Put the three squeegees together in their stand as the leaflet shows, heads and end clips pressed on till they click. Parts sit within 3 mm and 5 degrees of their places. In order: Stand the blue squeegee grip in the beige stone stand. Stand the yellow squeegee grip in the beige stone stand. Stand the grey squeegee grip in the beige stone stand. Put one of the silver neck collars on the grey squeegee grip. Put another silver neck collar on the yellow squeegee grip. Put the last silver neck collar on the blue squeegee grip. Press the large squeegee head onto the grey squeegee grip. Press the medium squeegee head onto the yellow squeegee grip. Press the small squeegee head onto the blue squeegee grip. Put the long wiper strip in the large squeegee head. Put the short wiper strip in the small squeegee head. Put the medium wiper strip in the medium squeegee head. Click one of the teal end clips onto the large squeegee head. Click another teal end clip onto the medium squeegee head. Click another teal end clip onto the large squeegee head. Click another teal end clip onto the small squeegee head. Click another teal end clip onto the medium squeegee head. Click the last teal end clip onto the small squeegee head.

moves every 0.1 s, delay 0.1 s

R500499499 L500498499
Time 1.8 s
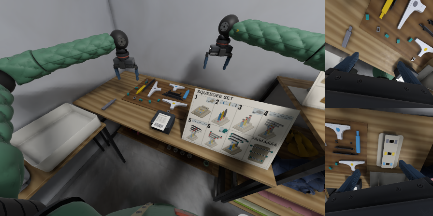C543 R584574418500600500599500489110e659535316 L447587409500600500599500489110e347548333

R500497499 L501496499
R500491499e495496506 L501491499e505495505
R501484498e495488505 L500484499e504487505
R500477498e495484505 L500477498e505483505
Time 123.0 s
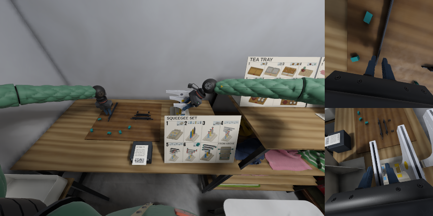C543 R538630388438579501502500600036e667550310 L391664406500600500600500497019e328553310

R503497499 L501500499
R505493499 L501502499
R509488499 L500505499
R513484498 L500509499
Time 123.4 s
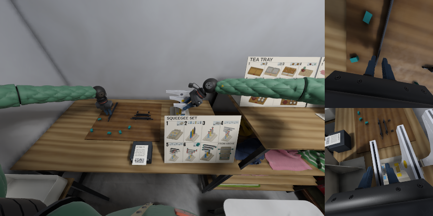C543 R539628388438579501502500600036e667550310 L392665406500600500600500497019e328554310

R517478498 L500511499
R522472498 L500511499
R527465496 L500508499
R529460492 L501505499
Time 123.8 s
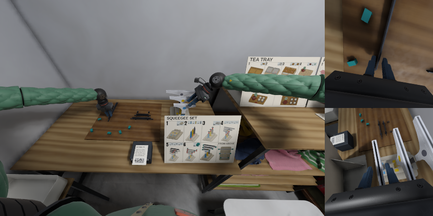C543 R547618387438579502502500600036e671547304 L391670406500600500600500497019e329555311

R532457487
R535457482
R537460476e519491465
R539465469e519493461
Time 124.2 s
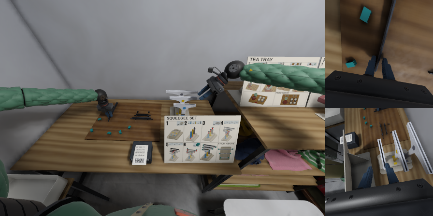C543 R561600381438579502503500600036e680543290 L391671406500600500600500497019e329556312

R539472463
R540477458
R540482455
R539485454
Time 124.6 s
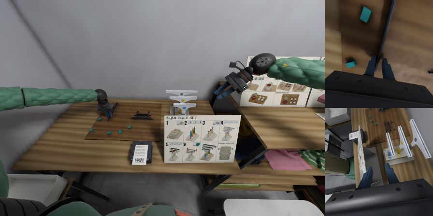C543 R577589366438579502503500600036e689541269 L391671406500600500600500497019e329556312

R536490453
R534493453 L500499499
R530495458
R526497463
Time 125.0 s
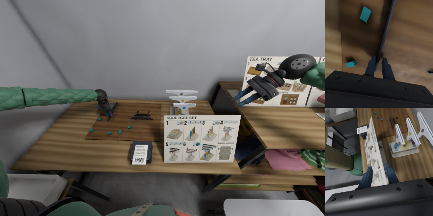C543 R590585349438579502503500600036e696547243 L391671406500600500600500497019e329556313

R518499474
R511499483
R505499491
hold
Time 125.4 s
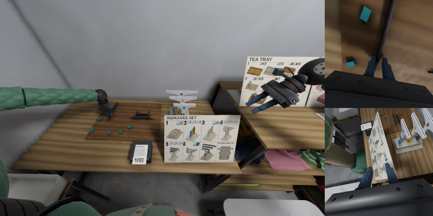C543 R599585337438579502503500600036e697552228 L391671407500600500600500497019e329556313

hold
hold
hold
hold
